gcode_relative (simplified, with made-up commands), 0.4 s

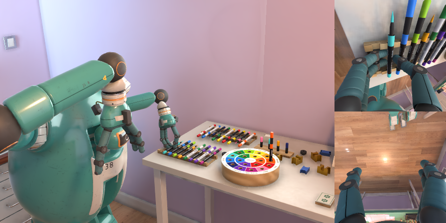R 303 -189 334, 0 0 -100, 18 98 -1, 126, tips 0 -75 146, 12 74 147, -12 74 147. L 92 528 25, 33 -24 -91, 91 -17 38, 9, tips 0 13 146, 12 -13 147, -12 -13 147. Base. Camera 829 -924 764, -44 84 -33, 89 45 -5

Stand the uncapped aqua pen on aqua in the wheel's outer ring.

T2 G91 G1 X0.0 Y0.0 Z4.1 A0.0 B0.0 C0.0 S0.0
T2 M100 (thumb) 0.0 -6.0 -3.1
T2 M100 (index) 0.0 2.2 -1.5
T2 M100 (middle) 0.0 1.7 -1.7
